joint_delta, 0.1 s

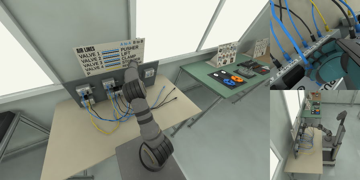R joints -14 42 -38 72 44 63 -133, 599 -75 222, 38 -43 -82, 0 88 -47, 8, tips 13 29 104, 21 50 105, 5 50 105. Torso joints 585. Base. Camera 13 127 759, 64 -28 -72, -40 -92 0

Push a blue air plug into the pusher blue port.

R514515506472507511498492t504528486i496484494m499485492 B500500500
